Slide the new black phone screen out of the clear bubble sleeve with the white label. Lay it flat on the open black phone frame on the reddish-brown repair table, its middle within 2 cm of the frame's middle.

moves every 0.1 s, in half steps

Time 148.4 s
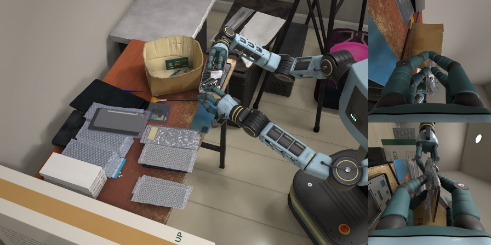C549 R516763531475492403502400508003t519495632i519514633m481511633r481492631e596803572 L506763499428507569490400500000t519504632i519493633m481494633r481510633e608769417

hold
hold
hold
hold
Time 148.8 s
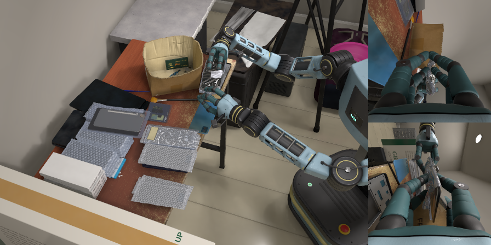C549 R516763531475491403502400508003t519495631i519514633m481511633r481492631e596803572 L506763499428507569490400500000t519504632i519493633m481494633r481510633e608769417

hold
hold
hold
hold
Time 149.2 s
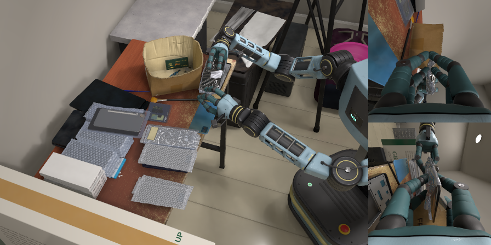C549 R516763531475491403502400508003t519495631i519514633m481511633r481492631e596803572 L506763499428507569490400500000t519504632i519493633m481494633r481510633e608769417

hold
hold
hold
hold
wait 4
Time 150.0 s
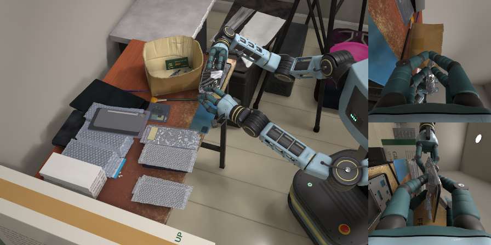C549 R516763531475491403502400508003t519495631i519514633m481511633r481492631e596803572 L506763499428507569490400500000t519504632i519493633m481494633r481510633e608769417

hold
hold
hold
hold
hold
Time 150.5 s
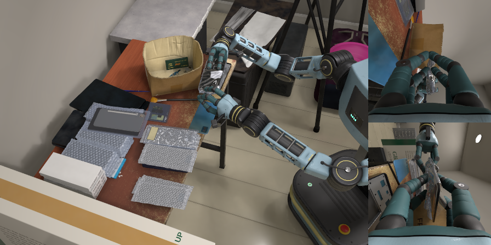C549 R516763531476491403502400508003t519495631i519514633m481511633r481492631e596803572 L506763499428507569490400500000t519504632i519493633m481494633r481510633e608769417

hold
hold
hold
hold
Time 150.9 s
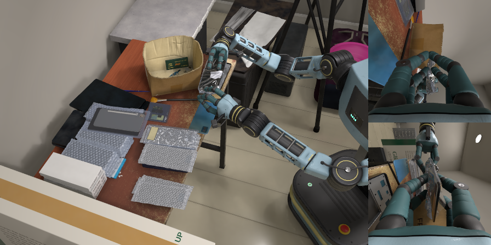C549 R516763531476491403502400508003t519495631i519514633m481511633r481492631e596803572 L506763499428507569490400500000t519504632i519493633m481494633r481510633e608769417

hold
hold
hold
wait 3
R502498500502498500500t499513493i500476488m500477488r500518491
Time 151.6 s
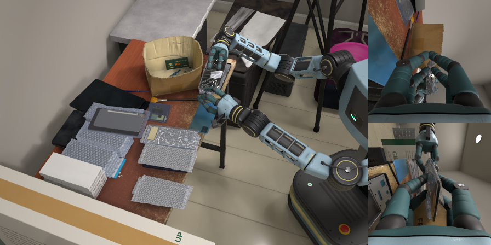C549 R516763531476491403502400508003t520495631i519514633m481511633r481492631e596803572 L506763499428507569490400500000t519504632i519493633m481494633r481510633e608769417

Rt499503497i500487493m500488493r500507496
R502498502504500499500t499489499i500502497m500504497r500492499 Lm500521489
R504498501506500499500t499482500i500509498m500512498r500485500 L504498501498500498500
R505496503508500499500t500483500i500512500m500514499r500484501 L504500501
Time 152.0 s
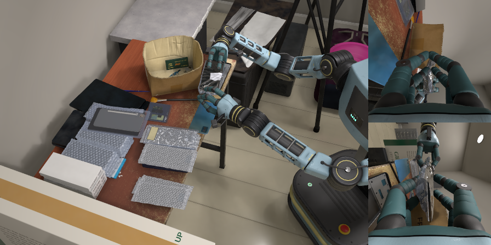C549 R516763532476494403501400506019t518482631i519517630m481517631r481483630e596802572 L506763499428508569490401500000t519504632i519493633m481494633r481511633e608768417

R505494505510500498500m500510501r500488501 L505500503
R503494506512502498500t500497500i500504500m500504500r500495500 L505502503498500500500
R503496506512502496500r500499500 L505502503496498501500
R505496507514502496500 L505502505494498501500
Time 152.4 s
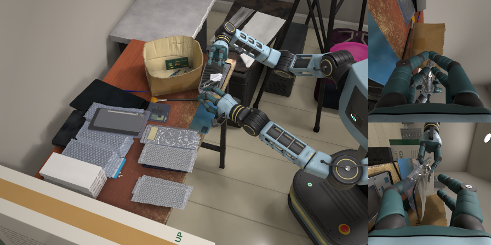C549 R516763533475500403500400500032t519476631i519523631m481524631r481476631e596800574 L506764499428509568490401502000t519504632i519493633m481494633r481511633e608768417

R506498509515500495500t500502499i500496499m500496499r500505499 L505502505494498499500
R506500511520500497500t500505499i500491498m500490498r500510498 L505504507494498499500
R506504513523500494500t500508498i500487497m500487497r500513497 L505508507492498499500
R506508515525502494500t500506499i500491498m500491498r500509498 L506510509492498499500
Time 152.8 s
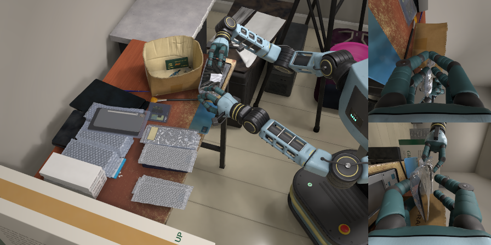C549 R517764535475512404497401488017t519481630i519514629m481514629r481485629e595796577 L506765501427512567489401506000t519504632i519493633m481494633r481510633e608766418

R509512517527502494500i500496499m500496499r500504499 L508510511489498498500
R509516519529502493500t500501501i500500501m500500501 L508510511489498498500
R509518519529502493500t500500501i500502501m500502501r500499501 L508510509489498498500
R507520519529502491500i500502502r500498502 L505510507489496498500
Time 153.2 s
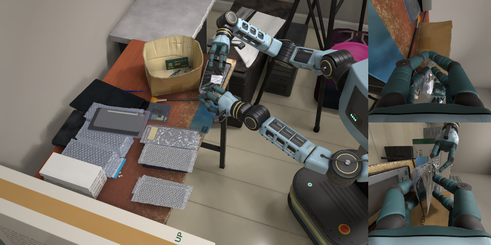C549 R517767538475527407493404474014t519483630i519513629m481513629r481487629e596792581 L506767503426516566488401511000t519504632i519493633m481494633r481510633e607765419

R507520519527502492500m500502501r500498501 L505510507488496498500
R507520519529502491500 L506510509488496498500
R509520519529502493500i500501500r500499500 L506510509488498498500
R509522517527502494500i500501500 L506510509488498500500
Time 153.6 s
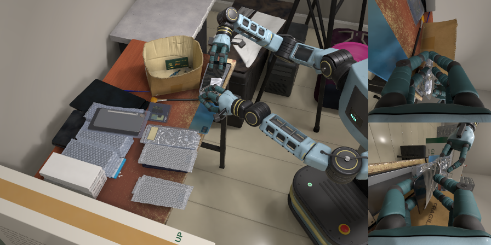C549 R518771542476545414488411457016t519483630i519515630m481515630r481484630e597787583 L507770504425523562486403519000t519504632i519493633m481494633r481510633e607764421

R508520515525502494500 L505508507488498500500
R506518513523502492500t500499501m500501501 L505508505490498500500
R506516511521502495500e504476514 L505504505492498499500
R506514511517502495500 L505504503494498499500
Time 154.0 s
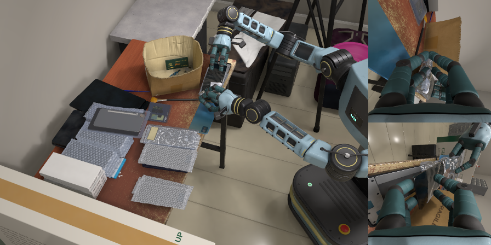C549 R519775544476555420484417447017t519482631i519515630m481515631r481484630e597784585 L507771505425526560486404524000t519504632i519493633m481494633r481510633e607763423

R508510511514500496500t500501500 L505502503496498499500
R508506513
R508502515504500499500
R509500517t500496500i500507501m500506500r500494501
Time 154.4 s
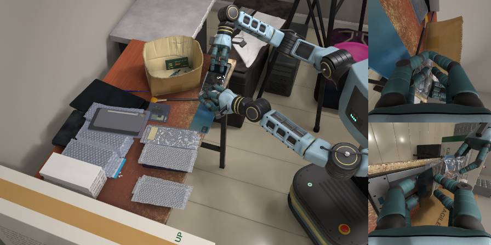C549 R520777547477560424483420442017t519483631i519515630m481516631r481484630e598783586 L507772506424528559485404525000t519504632i519493633m481494633r481510633e607763424

R509500519t500494500i500508501m500508500r500492501
R509500519
R509500519
R509498519i500502500
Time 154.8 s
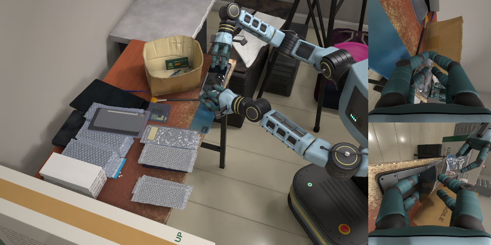C549 R521777550477560424483420442030t519477631i519523631m481523631r481477631e599784586 L507772506424528559485404525000t519504632i519493633m481494633r481510633e607763424

R509498519
R509496517
R508496515
R508496509
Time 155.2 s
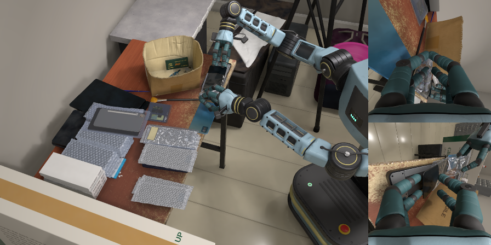C549 R522777553477560424483420442031t519477631i519523631m481524631r481476631e599784586 L507772506424528559485404525000t519504632i519493633m481494633r481510633e607763424

R505496505
hold
hold
hold
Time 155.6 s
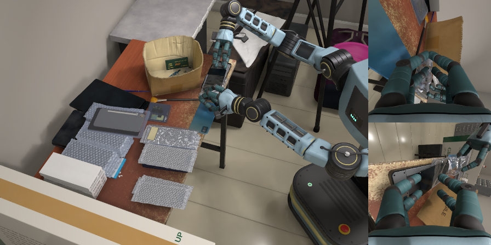C549 R523776554477560424483420442031t519477631i519523631m481524631r481476631e599784586 L507772506424528559485404525000t519504632i519493633m481494633r481510633e607763424

hold
hold
hold
hold
hold
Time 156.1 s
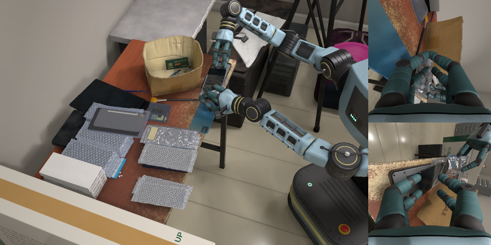C549 R523776554477560424483420442031t519477631i519523631m481524631r481476631e599784586 L507772506424528559485404525000t519504632i519493633m481494633r481510633e607763424

hold
hold
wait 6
R504492499
R502486498
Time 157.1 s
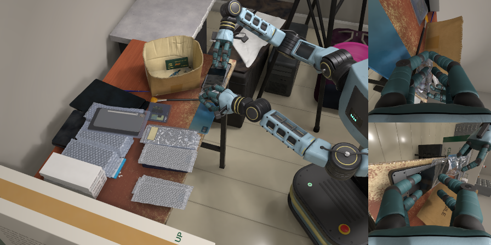C549 R523776554477560424483420442031t519477631i519523631m481524631r481476631e599784586 L507772506424528559485404525000t519504632i519493633m481494633r481510633e607763424

R498482490500498500500
R493484481
R488492474
R487498472
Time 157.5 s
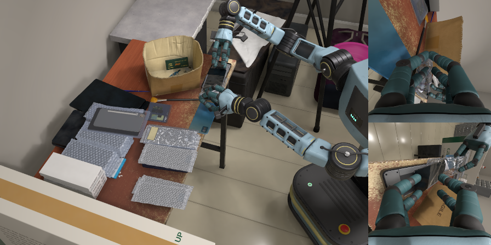C549 R521774551478561424483420442031t519477631i519523631m481524631r481476631e598781587 L507772506424528559485404525000t519504632i519493633m481494633r481510633e607763424

R490506477
R496510486
R499508494
hold
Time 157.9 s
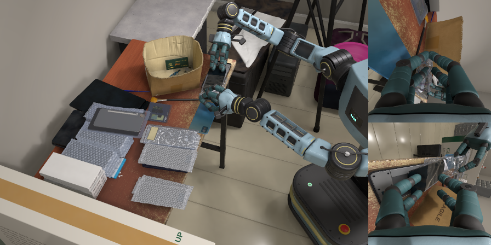C549 R520775549478560423483420442031t519477631i519523631m481524631r481476631e597781586 L507772506424528559485404525000t519504632i519493633m481494633r481510633e607763424

hold
hold
hold
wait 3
R504500499
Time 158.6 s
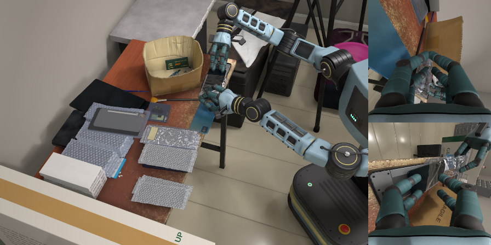C549 R520776548478560423483420442031t519477631i519523631m481524631r481476631e597782586 L507772506424528559485404525000t519504632i519493633m481494633r481510633e607763424

hold
hold
R502500498
hold
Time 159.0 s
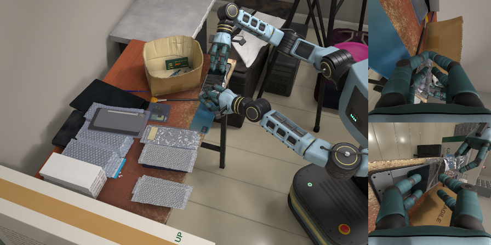C549 R520776548478560423483420442031t519477631i519523631m481524631r481476631e598782586 L507772506424528559485404525000t519504632i519493633m481494633r481510633e607763424

hold
R504500501
R505500503
R507500507
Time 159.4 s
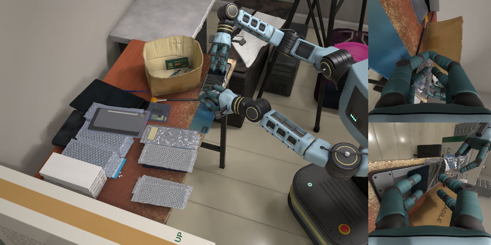C549 R520776549478560423483420442031t519477631i519523631m481524631r481477631e598782586 L507772506424528559485404525000t519504632i519493633m481494633r481510633e607763424

R508498511500502500500
R510498515
R511500518500504500500
R513500520500504500500
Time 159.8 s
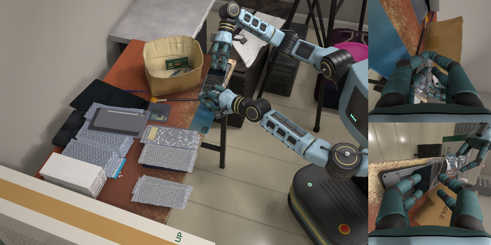C549 R521776551477560424482420443031t519477631i519523631m481524631r481477631e598783586 L507772506424528559485404525000t519504632i519493633m481494633r481510633e607763424

R514500522500506500500
R514500522500506500500
R513500520
R513500520500504502500
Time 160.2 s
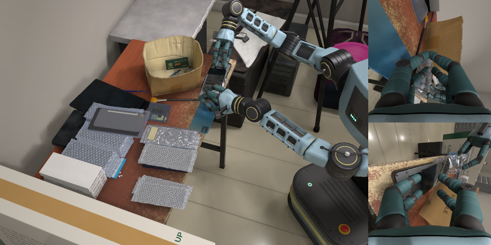C549 R523777555474560424480420443031t519477631i519523631m481524631r481476631e600786586 L507772506424528559485404525000t519504632i519493633m481494633r481510633e607763424

R513500518500504500500
R511500516500504500500
R508500515500504500500
R508502511
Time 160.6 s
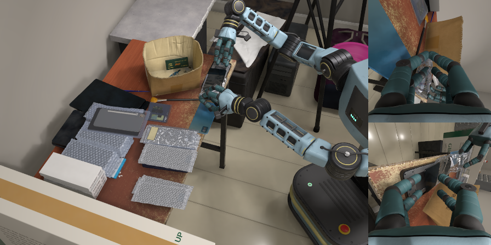C549 R524777558472560425479420444031t519477631i519523631m481524631r481476631e601787586 L507772506424528559485404525000t519504632i519493633m481494633r481510633e607763424

R507502507
hold
R504498501
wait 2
R502498500
hold
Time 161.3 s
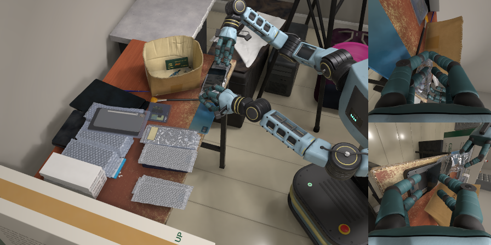C549 R525777559472560425479420444031t519477631i519523631m481524631r481476631e601788586 L507772506424528559485404525000t519504632i519493633m481494633r481510633e607763424

hold
R502500500
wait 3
R502500500
hold
hold
